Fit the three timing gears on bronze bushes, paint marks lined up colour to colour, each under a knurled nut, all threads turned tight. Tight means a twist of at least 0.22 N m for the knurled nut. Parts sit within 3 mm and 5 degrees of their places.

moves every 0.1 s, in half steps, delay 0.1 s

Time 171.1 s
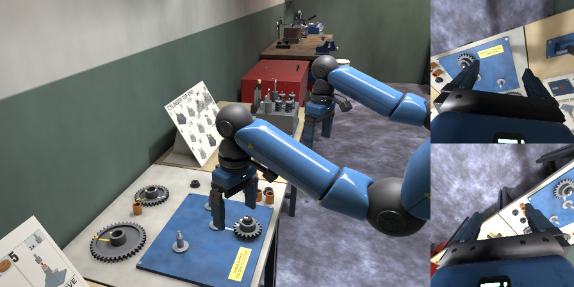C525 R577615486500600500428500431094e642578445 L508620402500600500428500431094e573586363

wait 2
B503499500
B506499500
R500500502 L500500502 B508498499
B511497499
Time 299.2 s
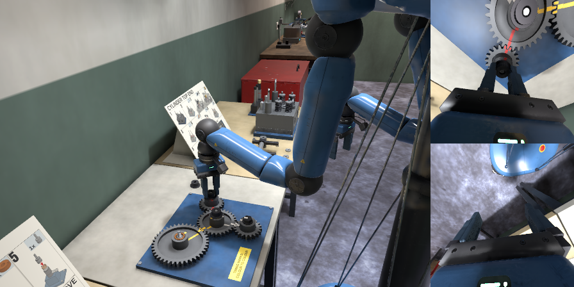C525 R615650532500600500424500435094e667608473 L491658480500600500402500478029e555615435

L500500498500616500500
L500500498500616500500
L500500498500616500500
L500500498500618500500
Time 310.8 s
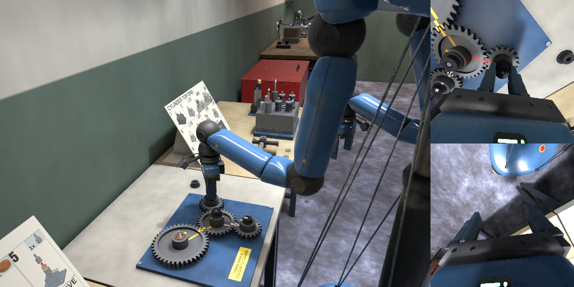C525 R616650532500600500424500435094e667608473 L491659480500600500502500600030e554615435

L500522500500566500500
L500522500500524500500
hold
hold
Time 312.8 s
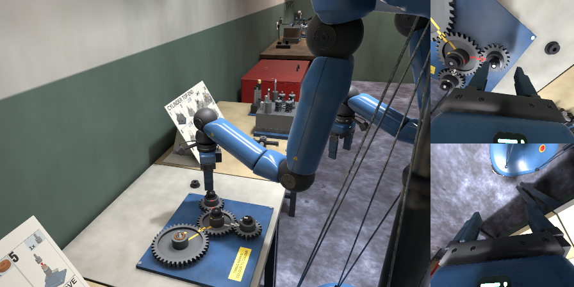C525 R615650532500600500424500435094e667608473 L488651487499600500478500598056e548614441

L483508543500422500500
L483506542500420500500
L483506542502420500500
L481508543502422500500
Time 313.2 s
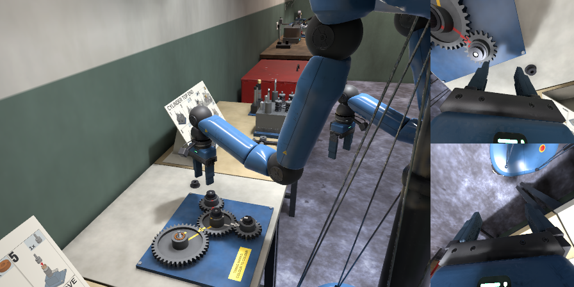C525 R615650532500600500424500435094e667608473 L484652496500600499431500573056e543612445

L481508543500422500500
L483508543500422500500
L483506543502422500500
L483506542502422500500
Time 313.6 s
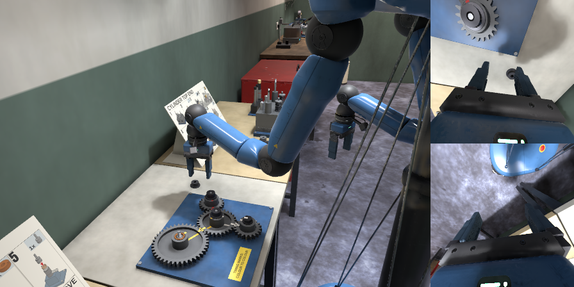C525 R615650532500600500424500435094e667608473 L480654507500600500401500513056e536609453

L483508542500422500500
L483510542500422500500
L482516539502422500500
L485524534502422500500
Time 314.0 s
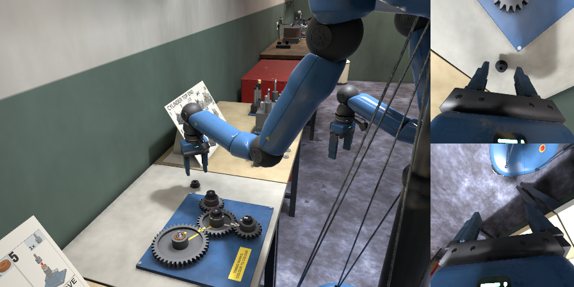C525 R615650532500600500424500435094e667608473 L476656515500600500408500461056e532606459

L492532521500424500500
L496536509500430500500
L500530502500446500500
L500520500502464500500
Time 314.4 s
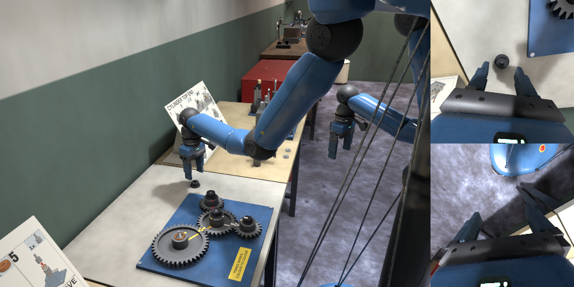C525 R615650532500600500424500435094e667608473 L474664520500600500448500415056e529603463

L500510500502482500500
L500504500500494500500
hold
L500498500
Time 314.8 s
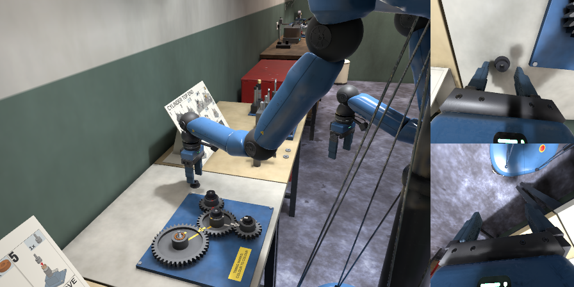C525 R615650532500600500424500435094e667608473 L474666520500600500459500409056e529603463

L500500500
L500512498
L500524498
L500530500
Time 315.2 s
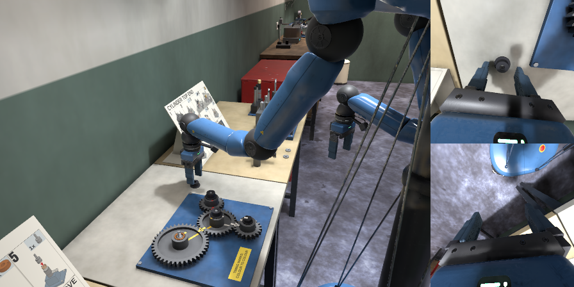C525 R615650532500600500424500435094e667608473 L474669520500600500459500409056e529603463

L500526502
L500514500500500502500
L500504498
hold
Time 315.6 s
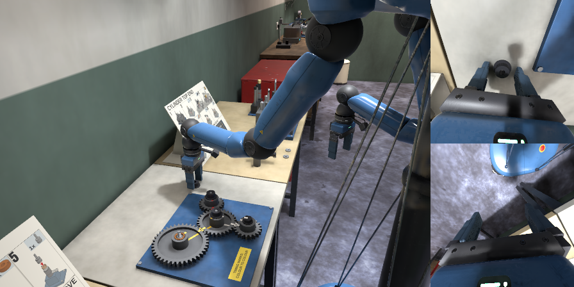C525 R615650532500600500424500435094e667608473 L474673520499600500459500409056e529603463

L500500500500500500463
L500500500
hold
hold
hold
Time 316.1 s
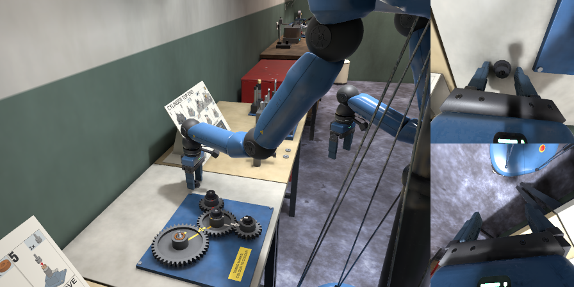C525 R615650532500600500424500435094e667608473 L474673520500600500459500409051e529603463

hold
hold
hold
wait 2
L501484496500494500500
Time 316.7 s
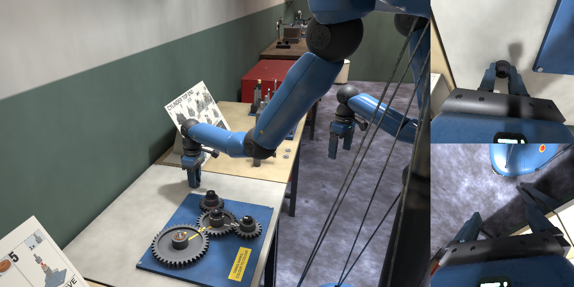C525 R615650532500600500424500435094e667608473 L474673520500600500459500409029e529603463

L500466490500482500500
L497458473500458500500
L497456453500436498500
L497466436500424498500
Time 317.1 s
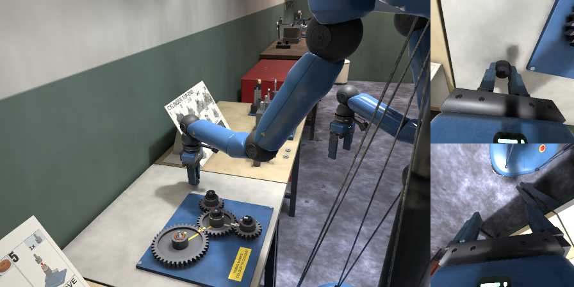C525 R615650532500600500424500435094e667608473 L473667517499600500475500403029e531604461

L497478426500420500500
L496486422500420500500
L495488423500420500500
L495486423498420500500
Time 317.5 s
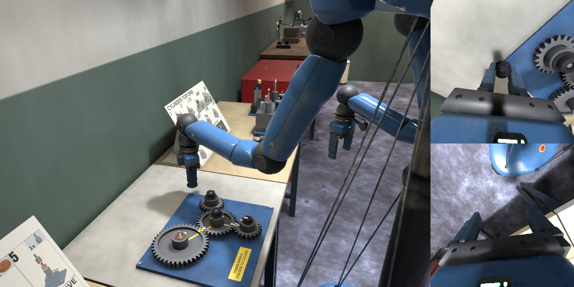C525 R615650532500600500424500435094e667608473 L473661501500600501535501406029e535609451

L496486422498420500500
L495488423500420500500
L495488423500420500500
L496486422498420500500
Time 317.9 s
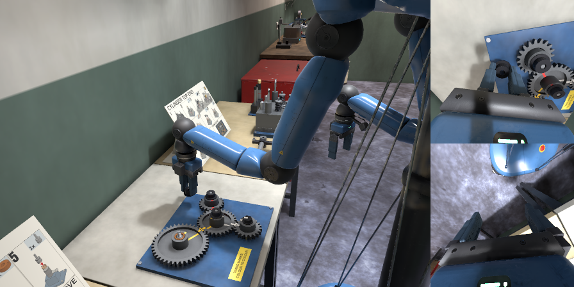C525 R615650532500600500424500435094e667608473 L472658484500600501583501444029e540612443

L496486422498418500500
L495486423500418500500
L495486423500420500500
L495486423498420500500
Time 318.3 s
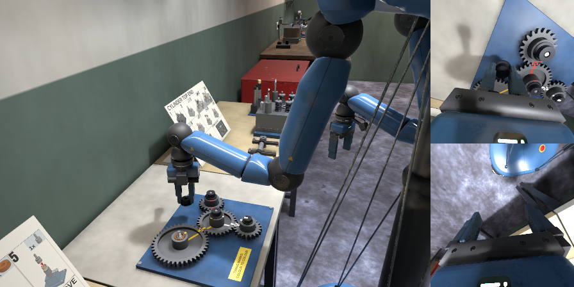C525 R615650532500600500424500435094e667608473 L471655466500600501600500504029e543613437

L495486423498420500500
L496486422500420500500
L495488423500420500500
L495490425498422500500
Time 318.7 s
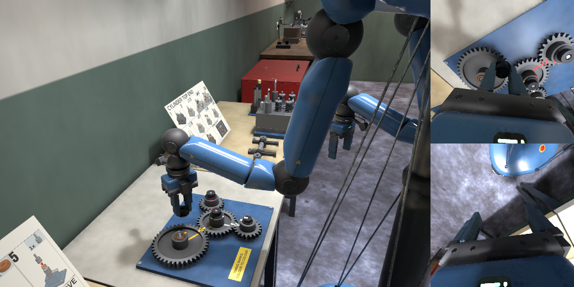C525 R615650532500600500424500435094e667608473 L470652449500600501579500562029e545614433

L496492430498428500500
L498502451500444500500
L498510469500462500500
L499508485498480500500
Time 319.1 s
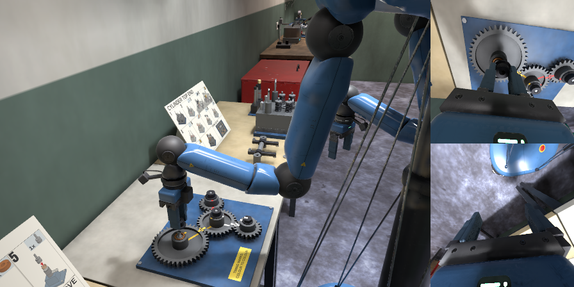C525 R615650532500600500424500435094e667608473 L469651434500600501536499593029e546614430

hold
hold
hold
L500504500
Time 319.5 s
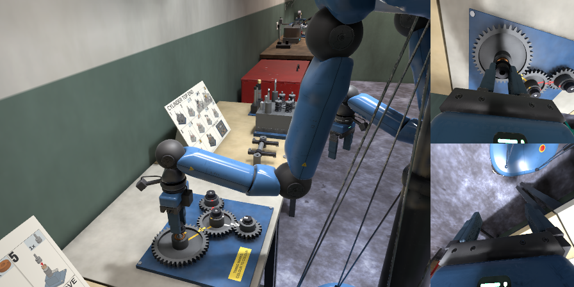C525 R615650532500600500424500435094e667608473 L469653432500600500527500596029e546614430

L500512500
L502514500
L502514500
L500514502
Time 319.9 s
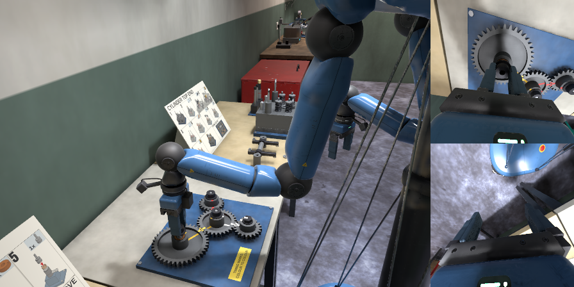C525 R615650532500600500424500435094e667608473 L469655432500600500527500596029e546614430

L500512500
L500506500
hold
hold
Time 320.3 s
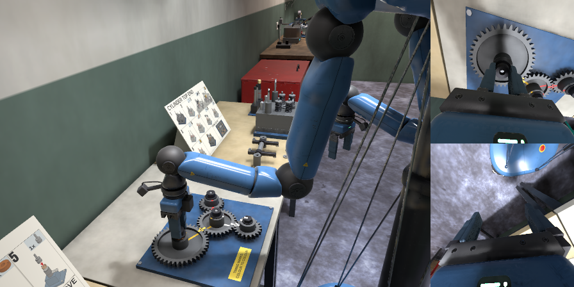C525 R615650532500600500424500435094e667608473 L469657433500600500527500596029e547614430

L500502500502550500500
L500502500502600500500
L500502500500616500500
L500502500500618500500
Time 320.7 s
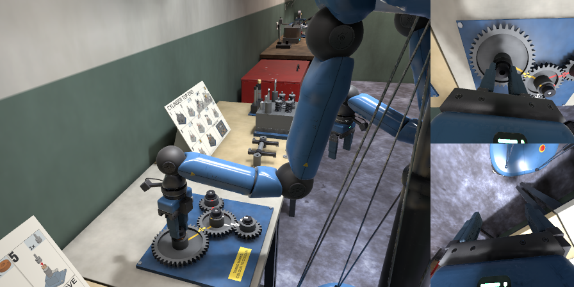C525 R615650532500600500424500435094e667608473 L469657433500600500560500580029e547614430

L500502500500618500500
L500502500500618500500
L500502500500618500500
L500502500500618500500
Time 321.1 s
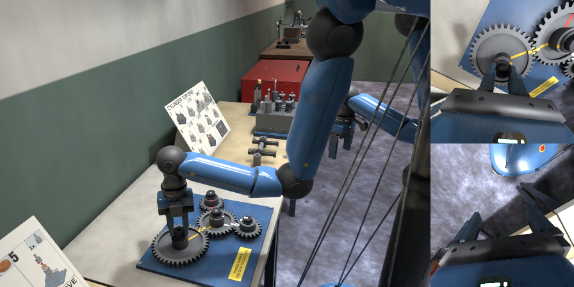C525 R615650532500600500424500435094e667608473 L469657433500600500600500502029e547614430

L500502500500618500500
L500502500500618500500
L500502500502618500500
L500502500502618500500
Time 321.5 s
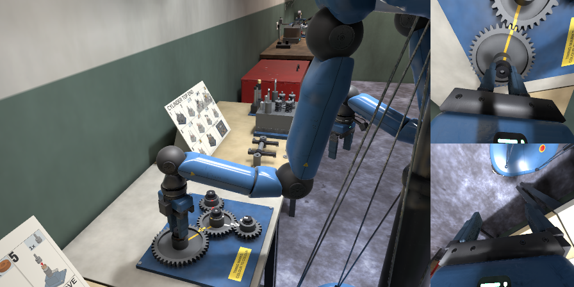C525 R615650532500600500424500435094e667608473 L469657433500600500564500423029e547614430

L500500500500618500500
L500500500500618500500
L500500500500618500500
L500500500500618502500
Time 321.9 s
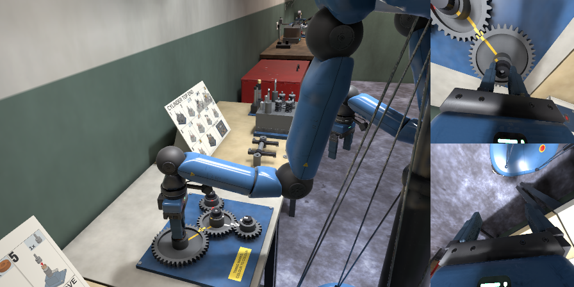C525 R615650532500600500424500435094e667608473 L469657433500600500479500402029e547614430

L500500500500616502500
L500500500500616500500
L500500500500616500500
L500500500500616500500
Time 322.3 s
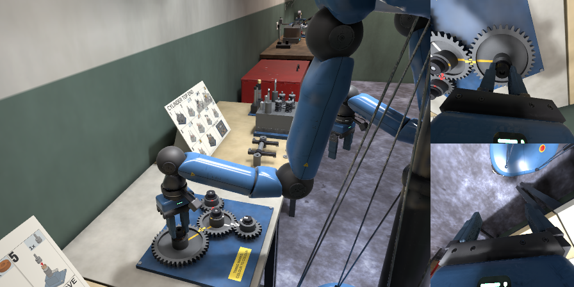C525 R615650532500600500424500435094e667608473 L469657433500600500410500456029e547614430

L500500500500618500500
L500498500500618502500
L500498500500616502500
L500498500500616500500
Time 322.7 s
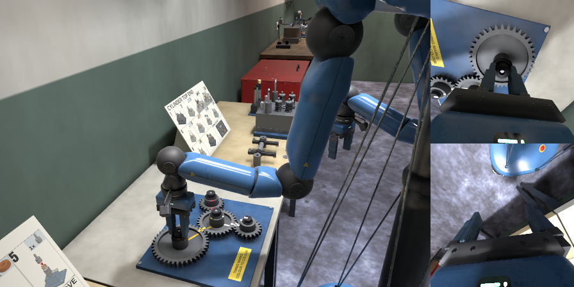C525 R615650532500600500424500435094e667608473 L469657433500600500415500553029e547614430

L500498500500618500500
L500498500500610500511
L500498500500566500500
L500498500500522500500
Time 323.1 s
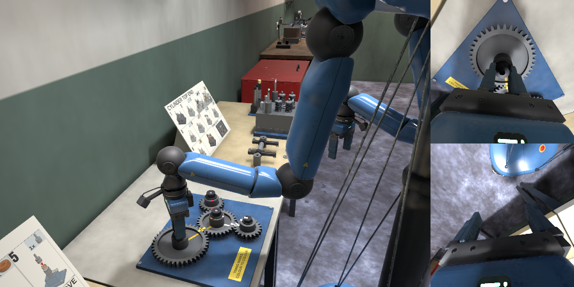C525 R615650532500600500424500435094e667608473 L469657433500600500475500597029e547614430

hold
hold
hold
L500500500500492500500
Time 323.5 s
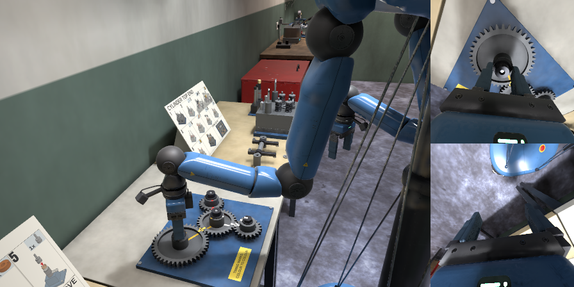C525 R615650532500600500424500435094e667608473 L469657433500600500485500599040e547614430

L500500500500450500500
L500500500500406500500
L502500500500388500500
L502500500500384500500
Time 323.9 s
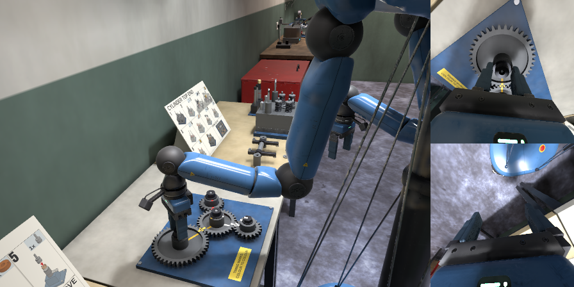C525 R615650532500600500424500435094e667608473 L469657433500600500440500580040e547614430

L500498500500382500500
L500498500500382500500
L500500500500384500500
L500500500500384500500
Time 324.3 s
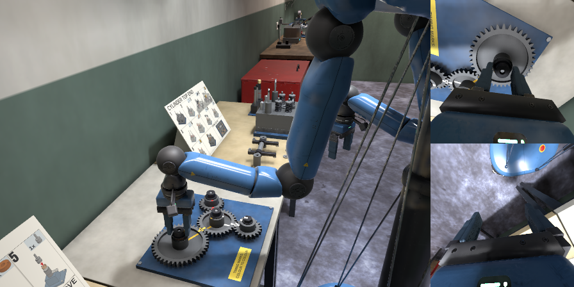C525 R615650532500600500424500435094e667608473 L469657433500600500400500492040e547614430

L500500500500384500500
L500500500500384500500
L500500500500384500500
L500498500500384500500
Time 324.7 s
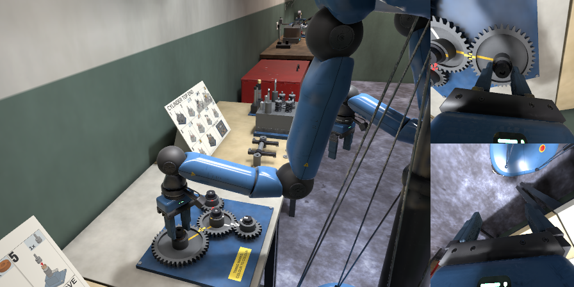C525 R615650532500600500424500435094e667608473 L469657433500600500435500424040e547614430

L500498500500382500500
L500500500502382500500
L500500500502384500500
L500500500500384498500
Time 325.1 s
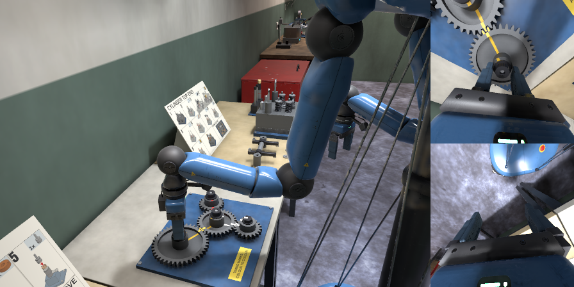C525 R615650532500600500424500435094e667608473 L469657433499600500531501405040e547614430

L500498500500384498500
L500500500500384500500
L500500500500384500500
L500500500500382500500
